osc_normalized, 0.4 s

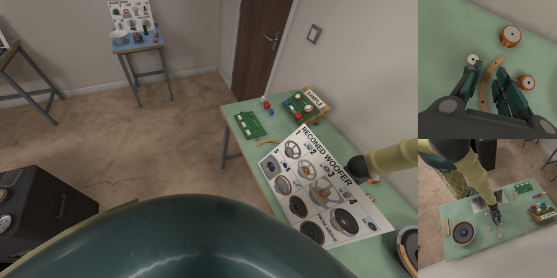R 759 -342 46, 43 -30 -85, -57 -82 1, 32. Base. Camera 113 39 808, 51 32 -80, 53 -85 0

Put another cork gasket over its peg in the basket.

[0.001, -0.001, -0.075, 0.000, 0.000, 0.000, 0.43, 0.000, 0.000, 0.000]
